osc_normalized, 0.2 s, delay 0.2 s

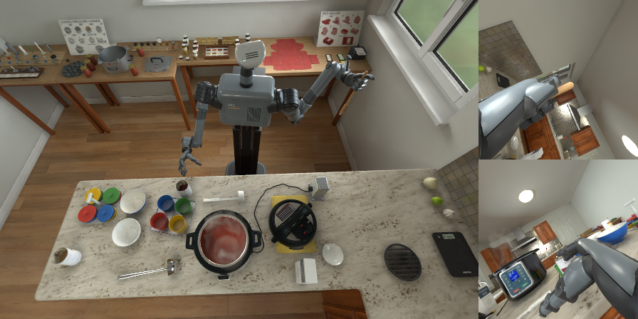R 318 -306 101, 67 73 -15, 73 -59 34, 96, tips 17 -11 123, 29 102 125, 6 104 124, -18 104 121. L 12 541 544, 85 -40 35, -43 -90 1, 0, tips 57 -99 77, 25 -46 57, 6 -44 53, -14 -42 47. Base. Camera 922 70 1272, -51 -7 -86, -11 99 -1

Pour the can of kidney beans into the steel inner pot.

[0.145, -0.129, 0.016, 0.078, 0.148, -0.147, -1.00, 0.000, 0.000, 0.000, 0.000, 0.000, 0.000, 0.000, 0.000, 0.000, 0.000, 0.000, 0.000, 0.000, 0.000, 0.000, 0.000, 0.000, 0.000, 1.00, 0.000, 0.000, 0.000, 0.000, 0.000, 0.000, 0.000, 0.000, 0.000, 0.000, 0.000, 0.000, 0.000, 0.000, 0.000]
